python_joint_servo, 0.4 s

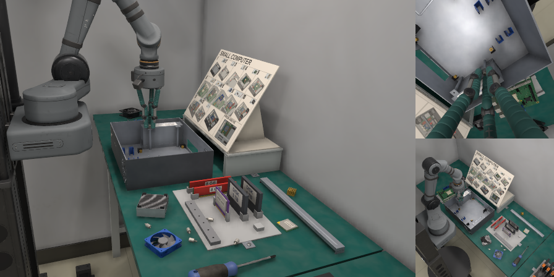R joints -68 70 10 136 -9 39 -108, 364 140 101, 1 1 -100, -100 -9 -1, 13. Torso joints 717. Base. Camera 104 -1002 491, 37 86 -35, 93 -37 5
arm.servo_j([-1.184, 1.214, 0.174, 2.378, -0.157, 0.675, -1.879])
arm.gripper.move(0.013)
torso.move(0.717)
base.move(0.000, 0.000, 0.000)

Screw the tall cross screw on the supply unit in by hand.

arm.servo_j([-1.208, 1.247, 0.187, 2.359, -0.154, 0.686, -1.478])
arm.gripper.move(0.000)
